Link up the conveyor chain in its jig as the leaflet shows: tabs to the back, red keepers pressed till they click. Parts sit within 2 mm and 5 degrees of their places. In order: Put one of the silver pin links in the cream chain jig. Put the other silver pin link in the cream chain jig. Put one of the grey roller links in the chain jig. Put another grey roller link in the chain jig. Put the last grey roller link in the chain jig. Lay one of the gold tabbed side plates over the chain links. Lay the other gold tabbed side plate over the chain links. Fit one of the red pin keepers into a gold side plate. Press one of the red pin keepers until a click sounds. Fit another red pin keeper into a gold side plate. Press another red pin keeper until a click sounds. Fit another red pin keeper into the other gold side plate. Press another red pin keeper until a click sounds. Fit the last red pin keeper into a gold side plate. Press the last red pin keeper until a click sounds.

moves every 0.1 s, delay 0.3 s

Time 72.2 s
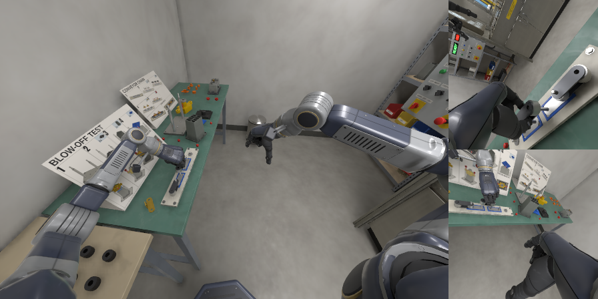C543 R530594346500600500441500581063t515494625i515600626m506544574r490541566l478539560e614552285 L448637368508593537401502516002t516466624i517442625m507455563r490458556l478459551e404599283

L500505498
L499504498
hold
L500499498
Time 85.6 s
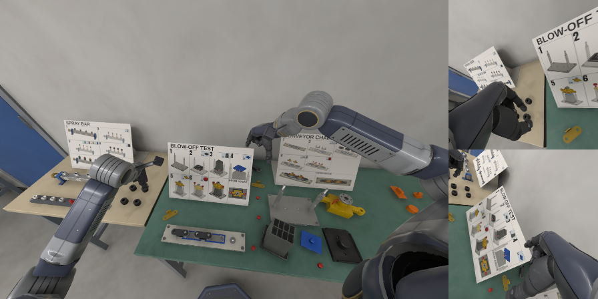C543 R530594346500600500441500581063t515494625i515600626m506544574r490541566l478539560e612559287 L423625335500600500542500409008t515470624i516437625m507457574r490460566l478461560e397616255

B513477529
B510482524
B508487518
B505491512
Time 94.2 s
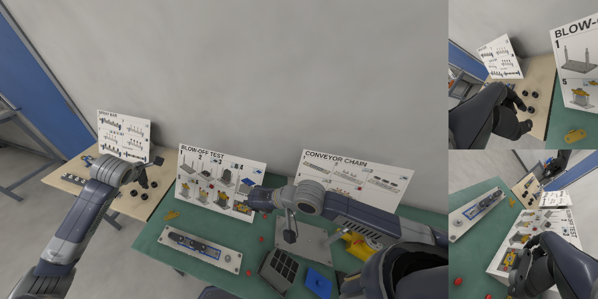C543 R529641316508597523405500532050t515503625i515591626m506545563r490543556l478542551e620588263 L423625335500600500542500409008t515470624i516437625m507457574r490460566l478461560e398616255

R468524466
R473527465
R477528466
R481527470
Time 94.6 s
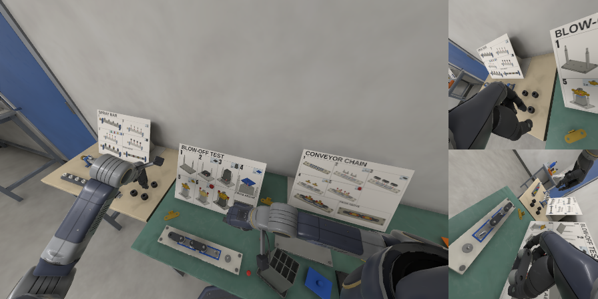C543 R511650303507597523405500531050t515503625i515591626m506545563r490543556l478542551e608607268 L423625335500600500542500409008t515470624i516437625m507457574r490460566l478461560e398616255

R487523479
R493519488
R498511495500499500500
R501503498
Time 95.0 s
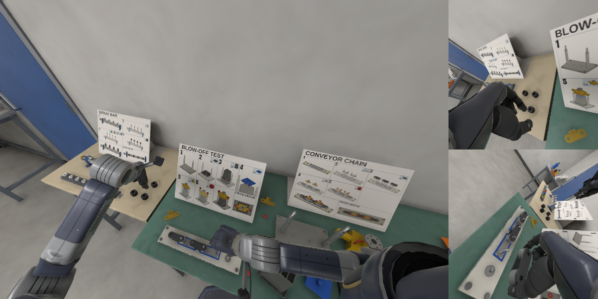C543 R500662289507597523405499531050t514503625i515591626m506545563r490543556l478542551e599618264 L423625335500600500542500409008t515470624i516437625m507457574r490460566l478461560e398617256

hold
hold
hold
hold
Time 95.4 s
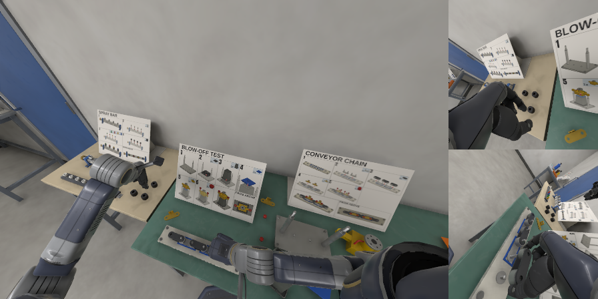C543 R498668286507597523405499530050t515503625i515591626m506545563r490543556l478542551e598620263 L423625335500600500542500409008t515470624i516437625m507457574r490460566l478461560e398616256

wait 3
R500501499501500500500
R500503499502499500500
R500504498
R500503499501500500500
R500503499
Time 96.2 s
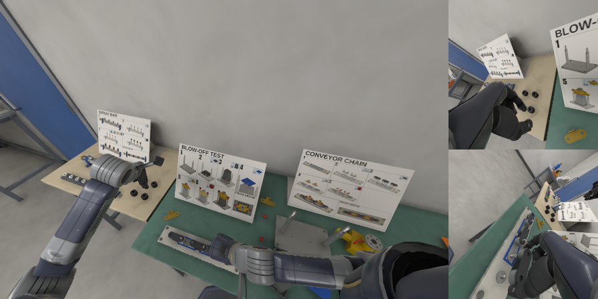C543 R498668286507597524405499530050t515503625i515591626m506545563r490543556l478542551e598620263 L423625335500600500542500409008t515470624i516437625m507457574r490460566l478461560e398617256

R500503499
R501504499
R501503499
R501502499
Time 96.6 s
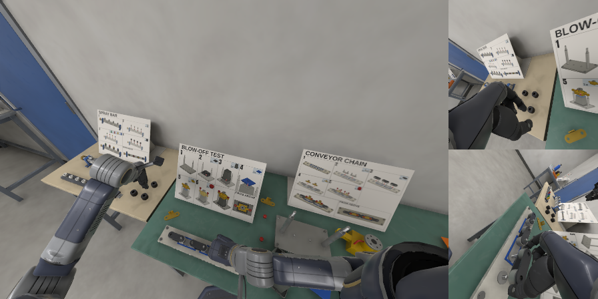C543 R498670286507597525404499530050t515503625i515591626m506545563r490543556l478542551e598620263 L423625335500600500542500409008t515470624i516437625m507457574r490460566l478461560e398617256

hold
hold
hold
R500503499
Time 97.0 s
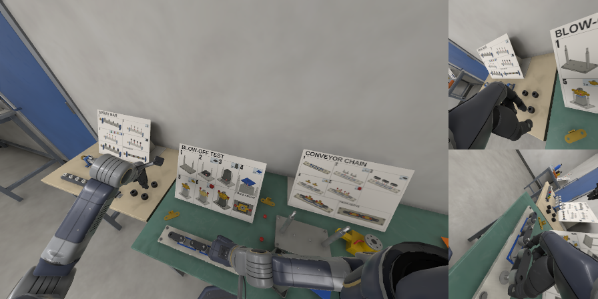C543 R498672286507596525404499530050t515503625i515591626m506545563r490543556l478542551e598620263 L423625335500600500542500409008t515470624i516437625m507457574r490460566l478461560e398617256

R500508499
R501510499
R501509499e499499505
R500508499e499498509
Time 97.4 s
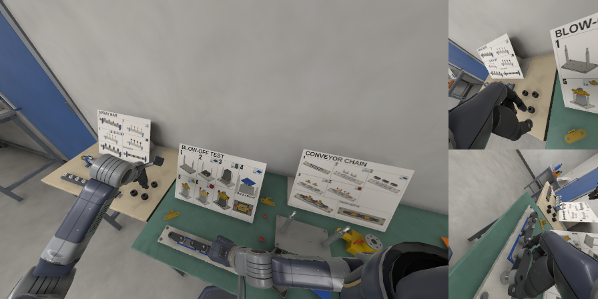C543 R498673286507596525404499530050t515503625i515591626m506545563r490543556l478542551e598620263 L423625335500600500542500409008t515470624i516437625m507457574r490460566l478461560e398617256

R500506499t500512500i501487501e499498508
R501504499t500504500i500496500
Rt500499500i500501500
Rt500498500i500502500
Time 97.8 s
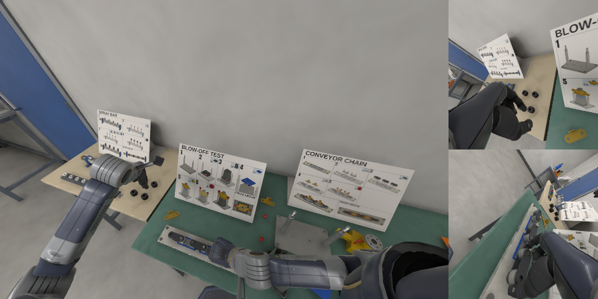C543 R498677286507596525404499530050t515503625i515591626m506545563r490543556l478542551e597619265 L423625335500600500542500409008t515470624i516437625m507457574r490460566l478461560e398616256

Rt500498500i500502500
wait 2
R500489499 L503509498
R500477499 L505520497500501500500
R501466500t500499500m500499502r500499501l500499501 L507530496
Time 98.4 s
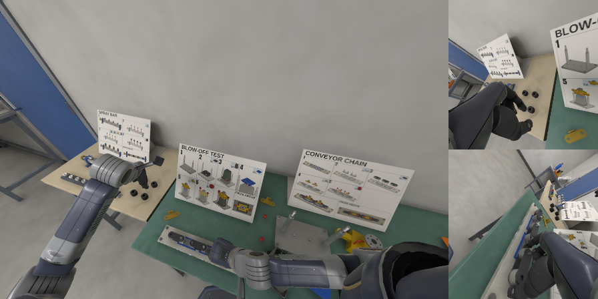C543 R498678286507596525404499530055t514500625i515594626m506545563r490543556l478542551e597619266 L423625335500600500542500409008t515470624i516437625m507457574r490460566l478461560e398616256

R503459503t501503500i500497500m500498512r500497510l501497509 L509538494500502500500e515518476
R512462513499500500500t501511500i500489500r500497510 L510543494e517518474
R522470524498501500500i500489500m500500508 L510544495501502500500e519518474
R528478532496502501500t500510500i500489500 L511544495e521517475
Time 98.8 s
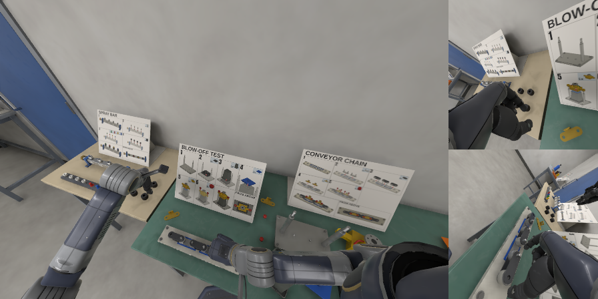C543 R498667287507597525404499530055t514500625i515595626m506544564r490542556l478541551e598618267 L425636334500600499541499409008t515470624i516437625m507457574r490460566l478461560e402621251

R531483535494503501500t500510500i500489500 L511544495500501500500e521514477
R531484536493504502500t500510500i500490500 L510540495500502500500e518510481
R530485536493504503500i500495500 L508533495e514507485
R530485536493504503500t500502500i500497500e519455505 L505525496501501500500
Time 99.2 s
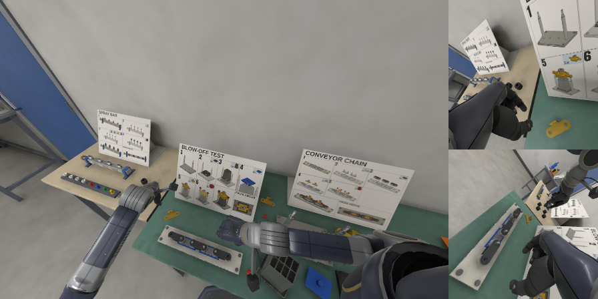C543 R508654298506598521405499532036t515512625i515581626m506543574r490540566l479539559e606608271 L430655332500600500539500408008t515470624i516437625m507457574r490460566l478461560e410629240

R530485535492504502500i500497500e514459504 L503518497501501500500
R527486532493504503500t500501500i500499500e508467503 L502509498500501500500
R523488528493504503500e506477501 L500502499
R518491521495503502500
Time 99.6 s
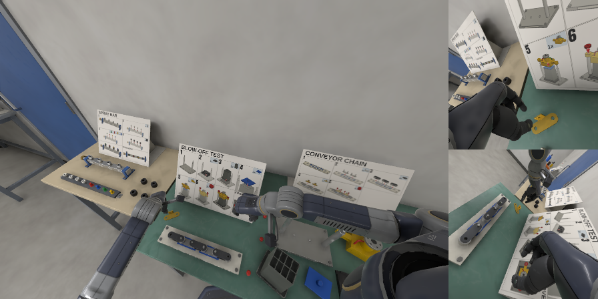C543 R521648314504599510407500537024t515519625i515574626m506543574r490540566l479539559e616588274 L433669330500600500536500407008t515470624i516437625m507457574r490460566l478461560e416632232

R512493514497502502500
R506496506
hold
hold
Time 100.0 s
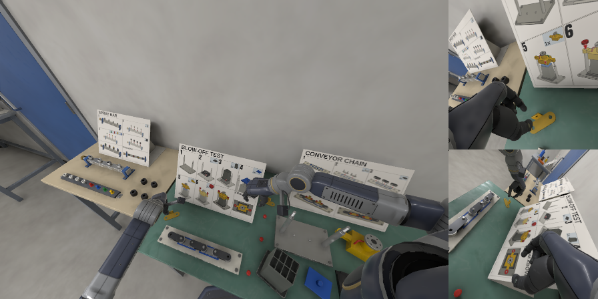C543 R530643325501600501409500541023t515520625i515573626m506543574r490540566l479539559e618578274 L433671330500600500536500407008t515470624i516437625m507457574r490460566l478461560e417633231

hold
hold
R499500498
R499501498
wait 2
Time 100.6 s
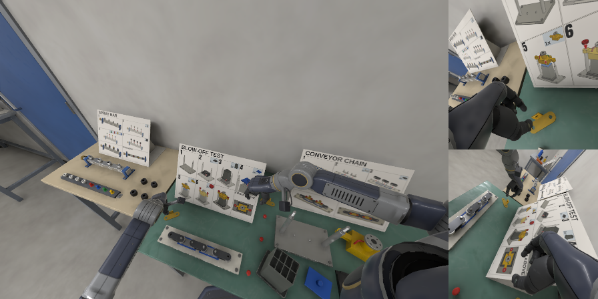C543 R531643326500600500409500542023t515520625i515573626m506543574r490540566l479539559e619578274 L433671330500600500536500407008t515470624i516437625m507457574r490460566l478461560e417633232

hold
L502505500
L504511502500499500500
L504515502
L503517501
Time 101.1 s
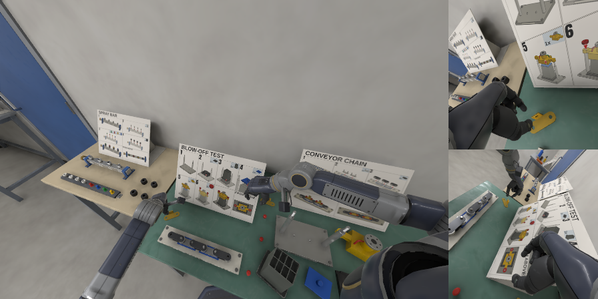C543 R531643326500600500409500542023t515520625i515573626m506543574r490540566l479539559e619578274 L433671330500600500536500407008t515470624i516437625m507457574r490460566l478461560e417633232

L502514500
L501509499t500495500i500503500
L500505499
L500502499t500495500i500504500
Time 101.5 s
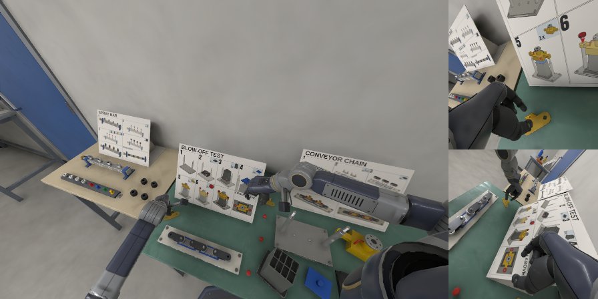C543 R531643326500600500409500542023t515520625i515573626m506543574r490540566l479539559e619578274 L434677331500600500537500407008t515470624i516437625m507457574r490460566l478461560e419633232

Lt499495500i500504500
Lt499495500i500504500
Lt500495500i501504500
Lt500495500i500504500
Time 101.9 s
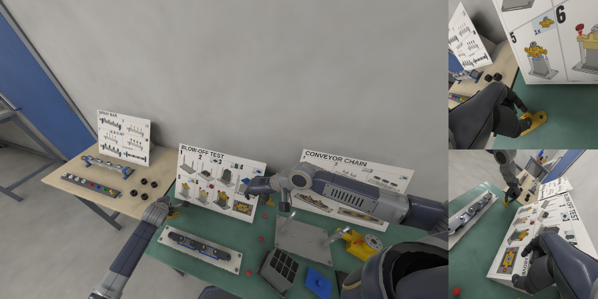C543 R531643326500600500409500542023t515520625i515573626m506543574r490540566l479539559e619578274 L435680332500600500537500407002t515465624i516440625m507457574r490460566l478461560e420634232

Li500504500
Lt500497499i500501499
Lt501492497i501506497m500500499r500500499l501500499
Lt502488495i502511495m500500497r500500497l501500497
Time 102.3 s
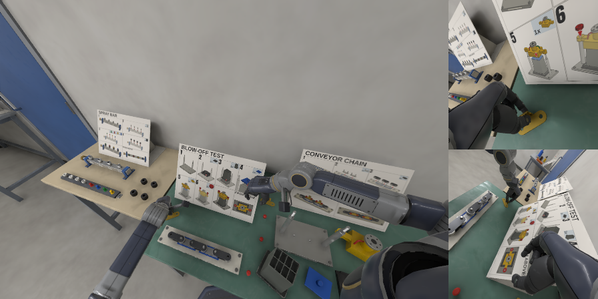C543 R531643326500600500409500542023t515520625i515573626m506543574r490540566l479539559e619578274 L435680331500600500537500407000t515460625i516444626m507457574r490460566l478461560e420634232

Lt501487495i502513495
Lm500500497r500500497l501500497
L500498499m500500497r500500497l501500497
L500488499i502511496m500500497
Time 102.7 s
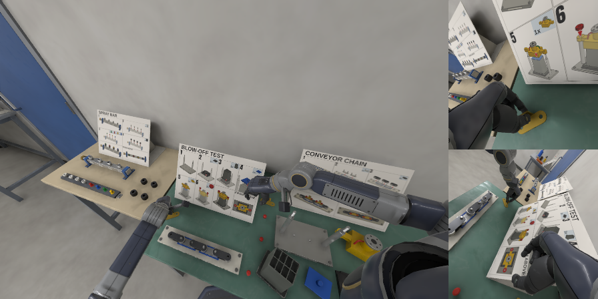C543 R531643326500600500409500542023t515520625i515573626m506543574r490540566l479539559e619578274 L435680331500600500537500407000t515458624i516445625m507457573r490460565l479461559e420634232

L501477498t502488496m500500497r500500497l500500498
L506474492m500500497r500500497l500500498
L511477486500502500500e497499495
L514483483500506500500m500500497r500499498l500499498
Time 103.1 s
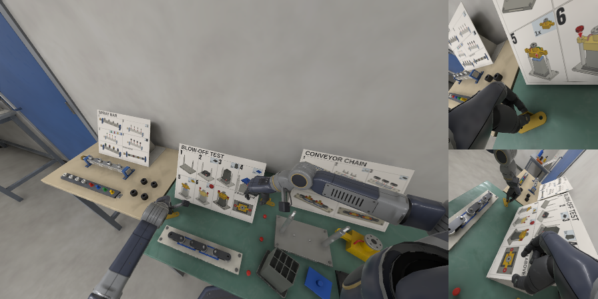C543 R531643326500600500409500542023t515520625i515573626m506543574r490540566l479539559e619578274 L435678332500600500537500407000t514458624i516445625m507456569r490460561l479461555e420634232

L515488482501510500500
L516492481501514500500
L516494480501516500500m500499498r499499499l500499499
L516494480501517500500
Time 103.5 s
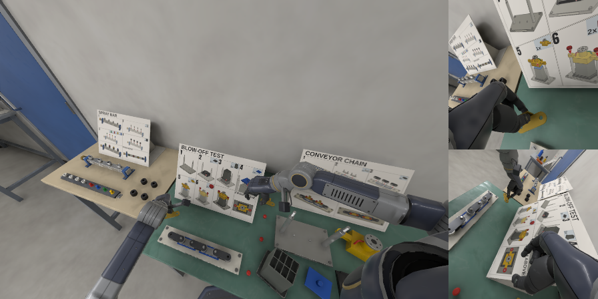C543 R531643326500600500409500542023t515520625i515573626m506543574r490540566l479539559e619578274 L439668327500600500533500406000t515458624i516445625m507456566r491460558l479461553e418633230

L516494480500517500500
L517495480500517500500r500499499l500499499
L517495480501516499500e474481499
L517496480501516499500e471477504
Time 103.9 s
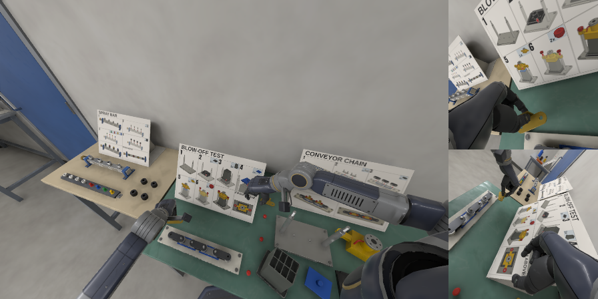C543 R531643326500600500409500542023t515520625i515573626m506543574r490540566l479539559e619578274 L447665319499600503510503401000t515458624i516445625m507455563r490459557l478459552e408628225

L517497480501515500500e477480504
L517498480500510500500e487489500
L517500481500506499500e493493502
L513506484e493494504
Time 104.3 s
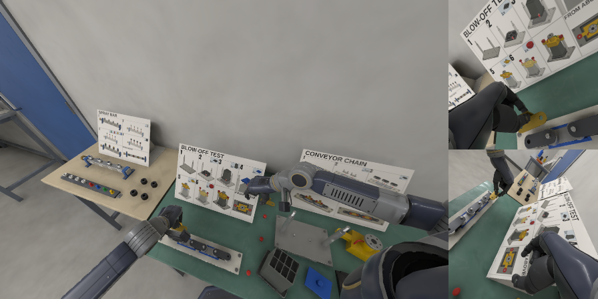C543 R531643326500600500409500542023t515520625i515573626m506543574r490540566l479539559e619578274 L454663311500600504485504401000t515458624i516445625m507455563r490458556l478458551e397619224

L509510488e497498503
L505508494e501501500
hold
hold
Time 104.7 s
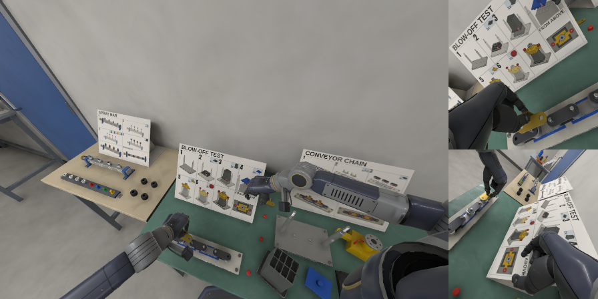C543 R531643326500600500409500542023t515520625i515573626m506543574r490540566l479539559e619578274 L461664303501600504474504403000t515458624i516445625m507455563r490458556l478458551e392615225

hold
L500501500496498500500
L500503501493495501500
L501503501
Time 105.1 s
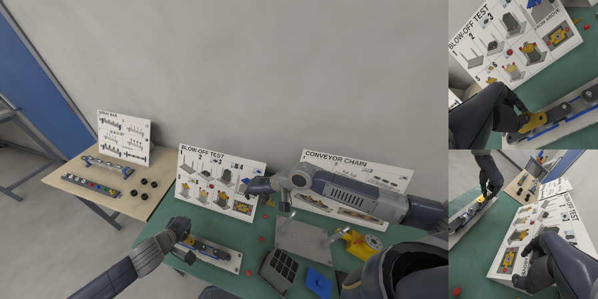C543 R531643326500600500409500542023t515520625i515573626m506543574r490540566l479539559e619578274 L462666302501600504474504403000t515458624i516445625m507455563r490458556l478458551e393615225

L500503500
L500503498
L499502498
L499502499
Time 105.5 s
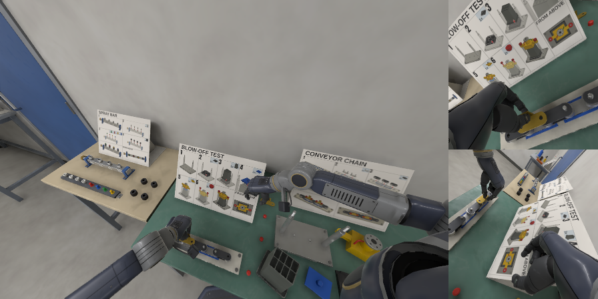C543 R531643326500600500409500542023t515520625i515573626m506543574r490540566l479539559e619578274 L463667302500600498479498402000t515458624i516445625m507455563r490458556l478458551e395618227

L500503499
L501502499
hold
hold
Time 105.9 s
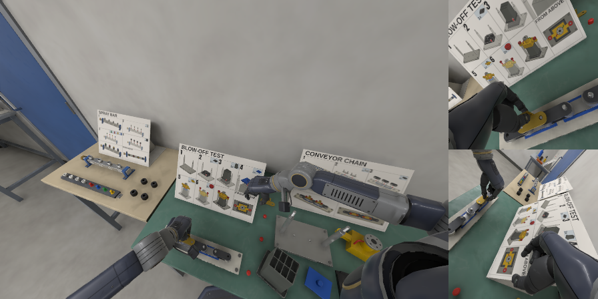C543 R531643326500600500409500542023t515520625i515573626m506543574r490540566l479539559e619578274 L462669302500600498479498402000t515457624i516445625m507455563r490458556l478458551e395618227

L500501499
L500503499t502491497i502509497r500499500
L500503499t500497499i500503499
L500502499t500501500i500499500r500501500
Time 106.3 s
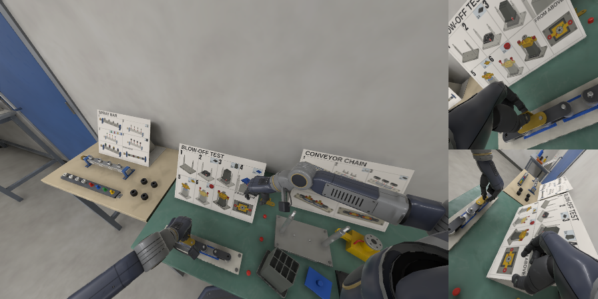C543 R531643326500600500409500542023t515520625i515573626m506543574r490540566l479539559e619578274 L463669302500600498479498402000t515457624i516445625m507455563r490458556l478458551e395618227

Lt500502500i500498500r500501500
Lt500503500i500497500
Lt500504500i499496500
Lt500508500i498494500m500500502r500500503l500501503
